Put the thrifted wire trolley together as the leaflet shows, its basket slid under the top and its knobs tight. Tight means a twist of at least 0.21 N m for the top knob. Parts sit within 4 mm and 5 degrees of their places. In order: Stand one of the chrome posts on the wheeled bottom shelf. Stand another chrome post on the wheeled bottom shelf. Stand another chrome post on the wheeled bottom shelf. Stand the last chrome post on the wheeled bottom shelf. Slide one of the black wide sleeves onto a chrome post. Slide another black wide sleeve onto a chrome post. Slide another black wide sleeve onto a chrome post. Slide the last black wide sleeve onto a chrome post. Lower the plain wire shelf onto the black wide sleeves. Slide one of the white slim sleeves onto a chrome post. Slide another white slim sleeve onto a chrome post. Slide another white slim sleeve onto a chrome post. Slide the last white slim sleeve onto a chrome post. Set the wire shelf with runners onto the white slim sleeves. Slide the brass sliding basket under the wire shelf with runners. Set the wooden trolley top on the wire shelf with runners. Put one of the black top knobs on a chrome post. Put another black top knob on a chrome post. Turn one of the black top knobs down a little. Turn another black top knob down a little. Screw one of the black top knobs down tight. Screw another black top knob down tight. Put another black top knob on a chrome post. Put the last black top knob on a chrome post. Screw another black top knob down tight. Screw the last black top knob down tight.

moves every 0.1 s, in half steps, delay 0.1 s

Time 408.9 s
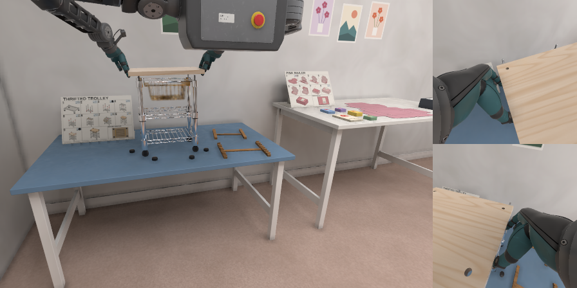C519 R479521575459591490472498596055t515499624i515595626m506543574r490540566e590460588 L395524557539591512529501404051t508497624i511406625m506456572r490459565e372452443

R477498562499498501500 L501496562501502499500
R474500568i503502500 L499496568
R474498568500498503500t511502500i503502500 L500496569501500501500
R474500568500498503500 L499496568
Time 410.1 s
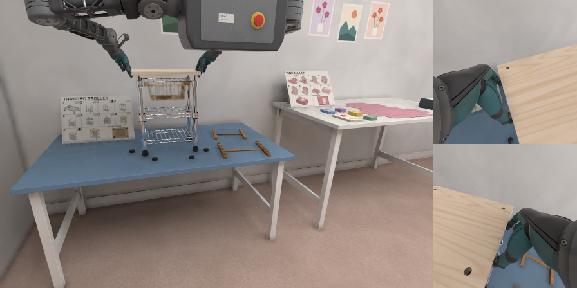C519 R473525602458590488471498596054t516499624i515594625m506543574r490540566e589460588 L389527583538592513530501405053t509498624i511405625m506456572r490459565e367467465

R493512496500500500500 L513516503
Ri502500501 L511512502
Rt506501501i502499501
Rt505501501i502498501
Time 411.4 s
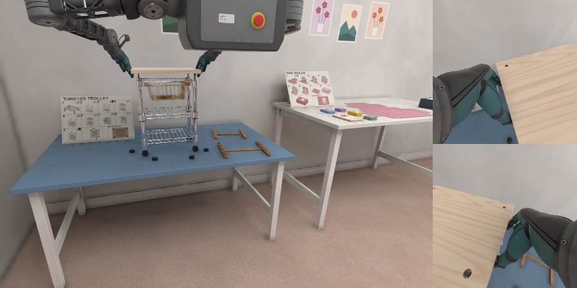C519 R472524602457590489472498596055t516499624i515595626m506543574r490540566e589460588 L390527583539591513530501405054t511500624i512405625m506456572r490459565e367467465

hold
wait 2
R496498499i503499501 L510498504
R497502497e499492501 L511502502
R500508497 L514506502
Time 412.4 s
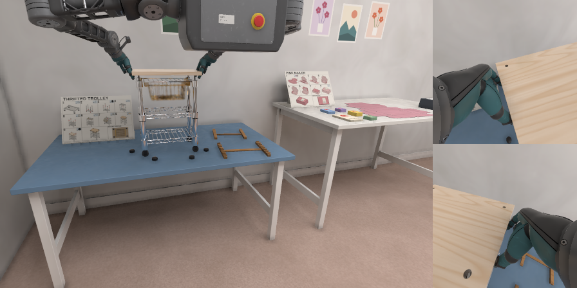C519 R473527602457590489472498596054t515500624i514594625m506543574r490540566e590461588 L391529583539591513530501404054t511500624i512405625m506456572r490459565e367468465

R496516496 L510516501
Ri503499500 L508510499
R496504499t502500500
Rt501500500 Li502501500
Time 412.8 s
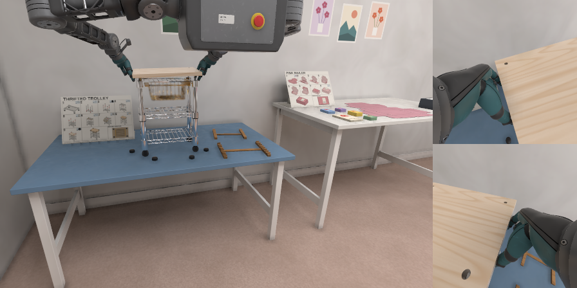C519 R473529602457590489471498596053t517500625i517593626m506543574r490540566e589462588 L391532583539591513529501404054t511500624i513406625m506456572r490459565e367469466

Ri500501500
Rt500499500
R497496497i500501500 L507496501
R497490497i500501500 L507490501
R496482499t501499499i500501500 L506484502
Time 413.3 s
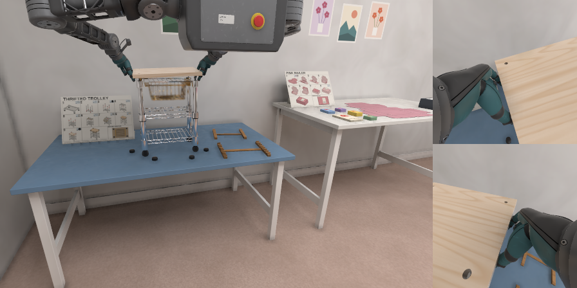C519 R473529602457590489471498596054t515500625i516594626m506543574r490540566e589462588 L391532583539591513529501404054t511500624i514406625m506456572r490459565e367469466

R496478502t501499499 L504478504
R496480502 L504480504
hold
hold
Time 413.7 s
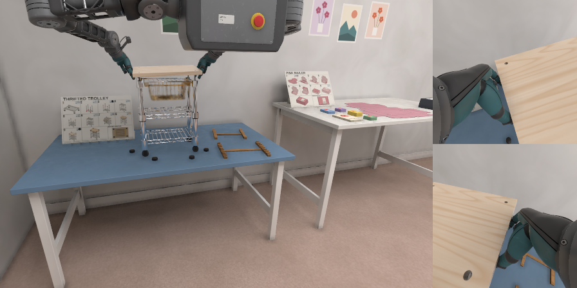C519 R473527602457590489471499596054t514500624i515594626m506543574r490540566e590461588 L391529583539591513529501404053t511500624i514406625m506456572r490459565e367468465

Rt503498500
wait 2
R496494502i501502499 L506494502
R497494503t504499500 L506494505
R499496504 L507496507
R499502504 L507500507
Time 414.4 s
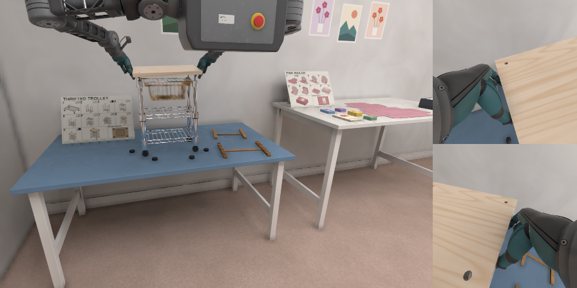C519 R473527602457590488471499596055t514499624i515594625m506543574r490540566e590461588 L392529583539591513529501404053t511500624i514406625m506456572r490459565e367468465

R499508501i501501500 L507506504
R497510500t504499501 L506512502
R496510499t504500501i501501501 L506512502
R494506500 L504508504
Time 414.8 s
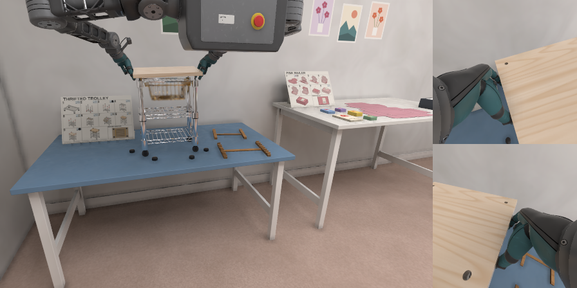C519 R474528602457590488471499596056t515498624i515595625m506543574r490540566e590462588 L392531584539591513529501404053t511500624i514407625m506456572r490459565e367469466

hold
R497502500i501499500
Rt502502500
Ri501498500
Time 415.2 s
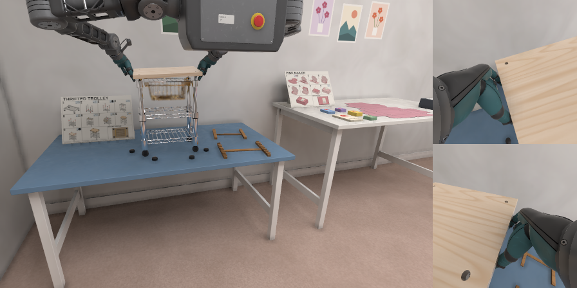C519 R473529602457590489471498596057t516498625i515595625m506543574r490540566e590463588 L392532584539591513529501404054t511500624i514407625m506456572r490459565e367469466

hold
R499496499 L506498500
R499490499t501501500e499486501 L506490500
R497484500 L506484500
R496478502 L506480502
R496480502 L504482504
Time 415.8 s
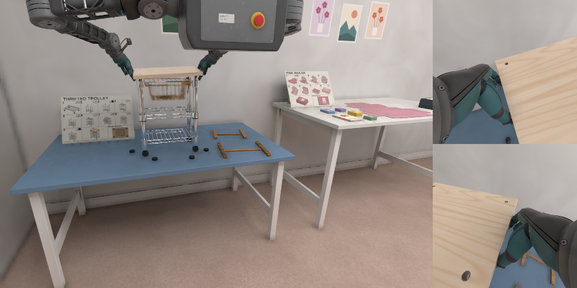C519 R473528602457590488471499596054t515500624i515594625m506543574r490540566e590461588 L392531583539591513529501404053t511500624i514407625m506456572r490459565e367469466

Rt502500500
hold
hold
R494494500t502499500 L501492501
R493494499i501501500 L500492500
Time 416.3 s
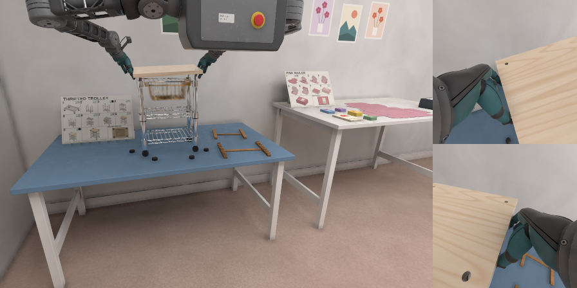C519 R473526602457590488471499596054t515500624i515594625m506543574r490540566e590460588 L392529584539591513529501404053t511500624i514407625m506456572r490459565e367468466

R491498498 L500496500
R493502499 L501502499
R494508500 L503508500
R494510500 L504510501
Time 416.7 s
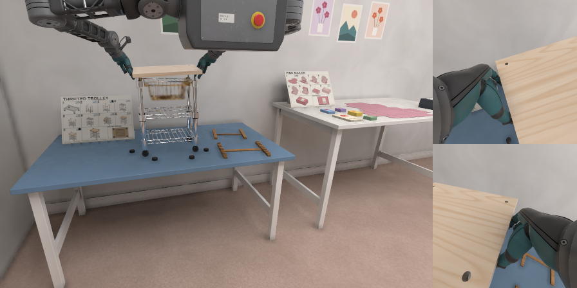C519 R473527602457590488471499596054t515500624i515594625m506543574r490540566e589461588 L391529583539591513529501404053t511500624i514407625m506456572r490459565e367468465

R494510500t502499500 L503510503
R494506500 L503508503
R497504500
Ri500501500
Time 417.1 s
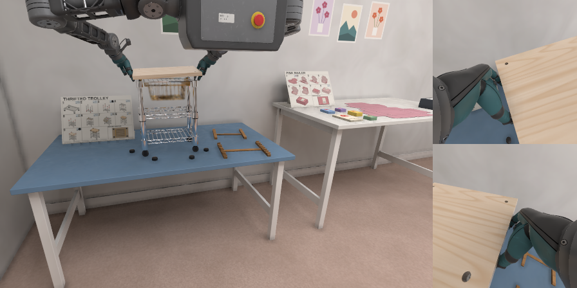C519 R472529602457590489471498596055t515499624i515594625m506543574r490540566e589462588 L391531583539591513529501404053t511500624i514407625m506456572r490459565e367468466

hold
Rt502500500
Ri500499500
R497496500 L504496501
R497490500 L504490501
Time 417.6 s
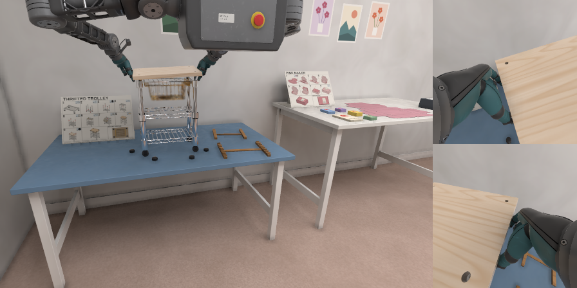C519 R472529602457590489471498596056t515499624i515595625m506543574r490540566e589462588 L391532583539591513529501404053t512500624i515407625m506456572r490459565e367469466

R497484500i501499500 L504484501
R497478500t502501501 L504478501
R497480500 L503480503
L504486504
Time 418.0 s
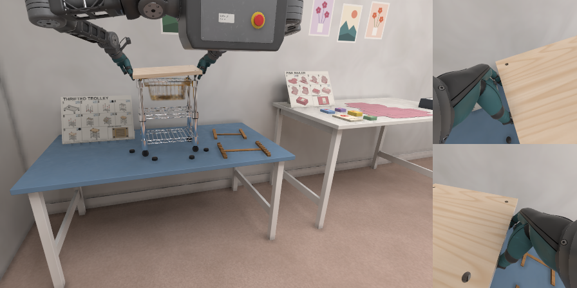C519 R473527602457590488471498596055t514499624i515594625m506543574r490540566e589462588 L391530583538591513529501404053t511500624i514407625m506456572r490459565e367468465

Rt503501500
R496494502i501501501
Rt503501500
Ri502500501
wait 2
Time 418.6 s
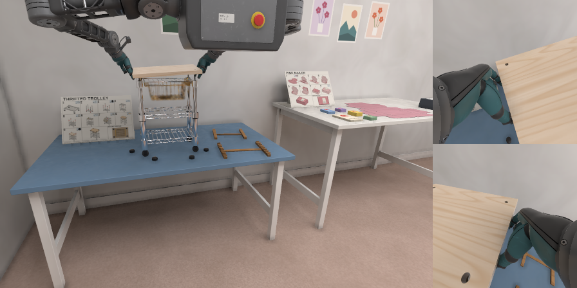C519 R473526602457590488471499596055t515499624i515595626m506543574r490540566e589461588 L391529583538591513529501404053t511499624i514407625m506456572r490459565e367468465

R496494502i502499500 L503492505
R496494504 L503492508
R495496506t504501500 L505494510
R495502506 L505500510
R496508504 L505506507
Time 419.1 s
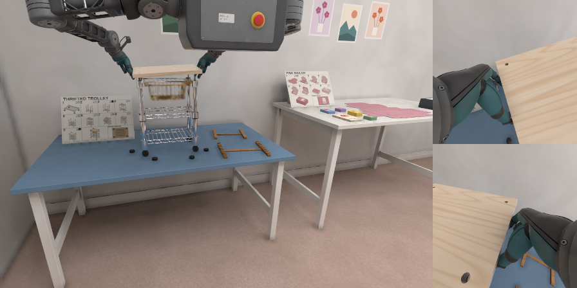C519 R472527603457590488471499596054t515500624i515594626m506543574r490540566e589461588 L391529584538591513529501404053t511500624i514407625m506456572r490459565e367468466

R496512502i501500499e493502502 L504512504
R497510500e493500502 L504510504
R497508500e493498502 L504508504
R497504500t502500500e496498502
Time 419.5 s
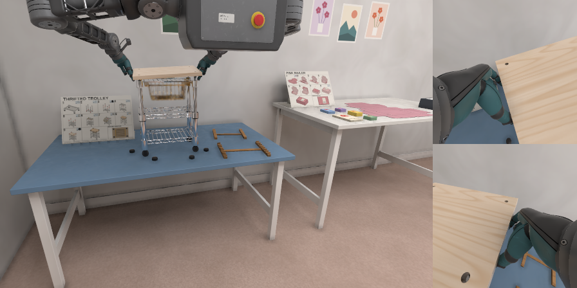C519 R472529603457590489471498596053t516500624i516593625m506543574r490540566e589462588 L391531584539591513529501404053t511500624i514407625m506456572r490459565e367469467

Re496498502
Rt501500500
hold
Ri500501501
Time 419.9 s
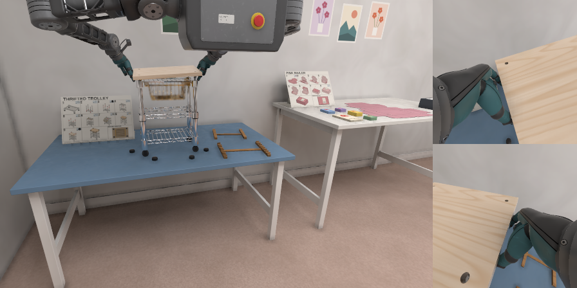C519 R472529603457590489471498596054t516500624i516594625m506543574r490540566e589462588 L391532584539591513529501404054t511500624i515407625m506456572r490459565e367470467

R497496500 L504496501
R497490500t501499500 L504490501
R497484500 L504482501
R497480500t501500500i500499500 L504478501
R496480502 L504478504
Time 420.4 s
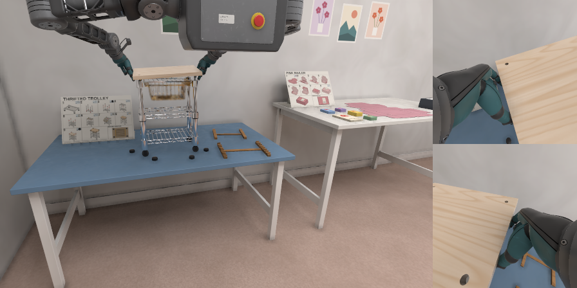C519 R473528603457590488471498596055t515499624i515595626m506543574r490540566e589461588 L391531584539591513529501404053t511500624i514407625m506456572r490459565e367470467

Ri501499500
hold
hold
R496494499t502500501 L501492501
hold
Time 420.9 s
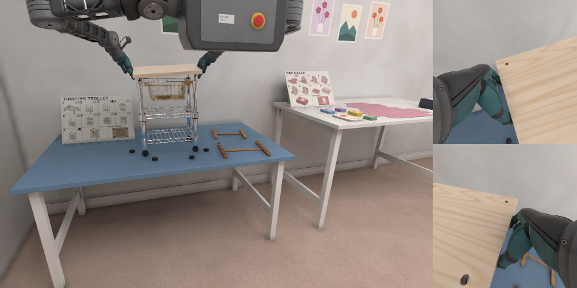C519 R472527603457590488471499596054t514499624i515594625m506543574r490540566e589460588 L391529584538591513529501404053t511500624i514407625m506456572r490459565e367469466

R493498499 L500496500
R493502499 L503502500
R493508499t503501500 L503508500
R496510499 L504510501
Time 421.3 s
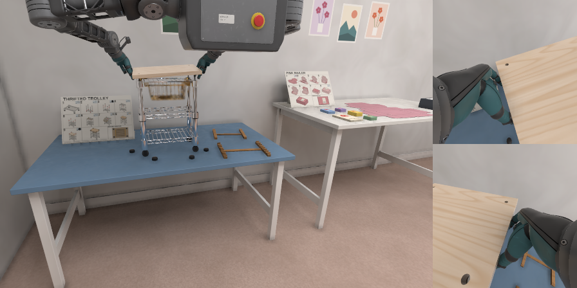C519 R472527602457590488471499596055t514498625i515594625m506543574r490540566e589461588 L391530584538591513529501404053t511500624i514407625m506456572r490459565e367469466

R496510502i502500500 L503510503
R496508502t504501500 L504506504
hold
hold
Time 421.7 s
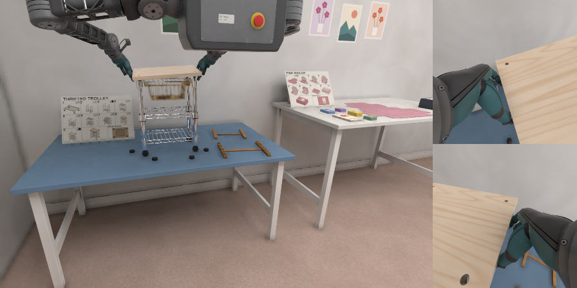C519 R472529603457590489471498596054t515499625i516594625m506543574r490540566e588462589 L391532584538591513529501404053t511500624i515407625m506456572r490459565e367469466

hold
L504500501
Rt502500500i500501500
R497496497 L504496501
R497490497 L504490501
R496484499t501500500 L504484501
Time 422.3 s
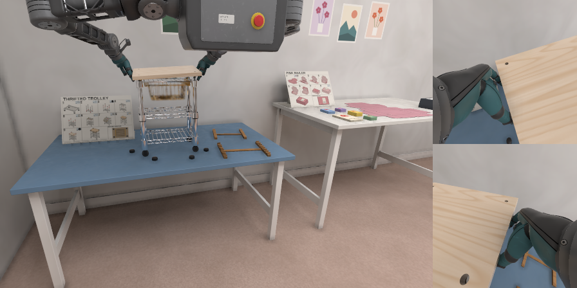C519 R472529602457590489471498596054t516500624i515595625m506543574r490540566e588462589 L391532584539591513529501404053t511500624i515407625m506456572r490459565e367469466

R496478502 L504478501
R496480502t501499500 L503478503
hold
Ri500499500
